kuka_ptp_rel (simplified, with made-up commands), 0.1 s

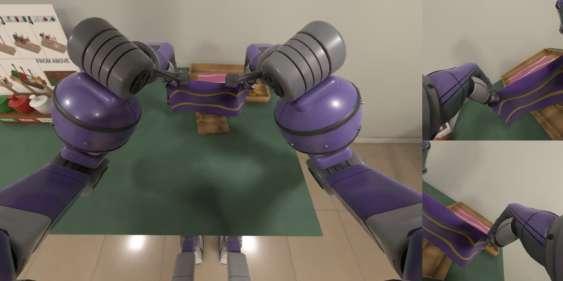R joints 65 22 -33 137 5 -108 41, 500 -100 195, 34 -1 -94, 94 -2 34, 0, tips 14 37 125, 19 50 125, 5 50 127, -12 47 122. L joints 65 24 -32 136 10 -105 41, 505 105 195, 34 -1 -94, -94 2 -34, 0, tips 16 -39 125, 19 -53 126, 5 -49 126, -13 -47 122. Torso joints 408. Base. Head 0 60. Camera 161 0 451, 50 0 -87, 0 -100 0

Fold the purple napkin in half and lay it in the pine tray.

R: PTP_REL {A1 0.03, A2 -0.02, A3 -0.04, A4 0.02, A5 -0.04, A6 -0.05, A7 0.01}
L: GRIP(0.3)
SET_base({forward 0.4, left -0.3, turn_left 0.00})
